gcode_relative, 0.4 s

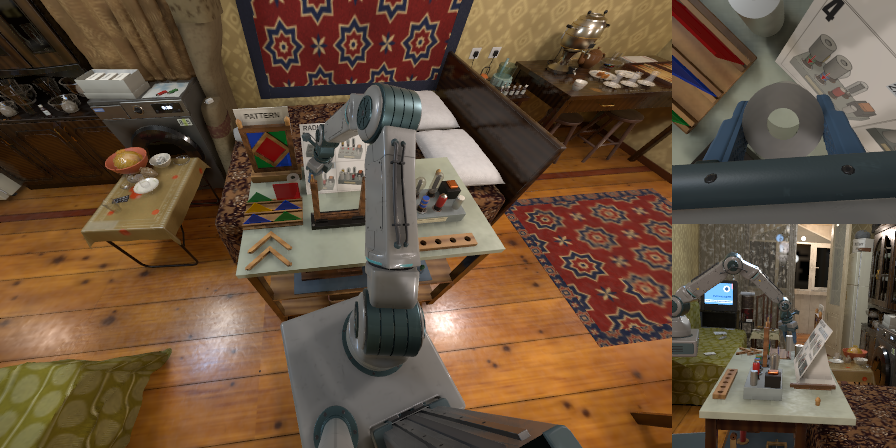R 692 -24 136, 27 19 -94, 59 -81 0, 54. Base. Camera -7 127 767, 56 -19 -81, -33 -95 0

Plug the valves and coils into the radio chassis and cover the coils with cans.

G91 G1 X-4.8 Y-77.6 Z56.7 A0.3 B-0.2 C-14.0 S43.9
